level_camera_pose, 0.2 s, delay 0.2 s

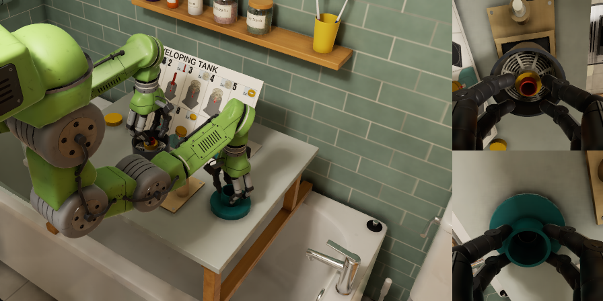R 57 922 972, 0 100 1, -61 -1 79, 35, tips 19 -25 146, 18 26 146, -18 26 146, -18 -26 146. L -171 806 1067, 0 100 0, -67 0 -74, 30, tips 18 23 146, 18 -23 147, -18 -24 146, -18 24 146. Base. Camera 973, 3 62 78, 100 -5 0
R514731493500600501439499579035t500500500i500500500m500500500r500500500 L457701517500600500433500426030t500500500i500500500m500500500r500500500 B500500500

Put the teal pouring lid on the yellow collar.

R514731493500600500439500579020t499515495i501479493m501479493r501521493 L457700517500600500433500426031i500499500
